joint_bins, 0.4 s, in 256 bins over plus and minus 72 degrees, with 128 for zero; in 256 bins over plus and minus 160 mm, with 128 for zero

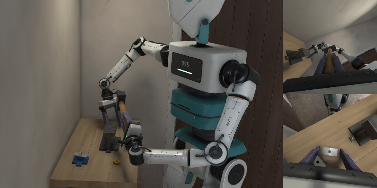R joints 72 99 -120 85 -62 56 -139, 182 -556 755, -10 31 -94, 95 32 0, 86. L joints 29 13 -54 75 -40 66 -25, 348 -149 974, -31 -92 25, -12 30 95, 25. Torso joints 394. Base. Camera 1114 1181 1533, -52 -81 -28, -85 53 4

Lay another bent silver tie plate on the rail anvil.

128 127 127 127 129 128 127 115 128 128 128 128 128 128 128 0 128 128 128 128
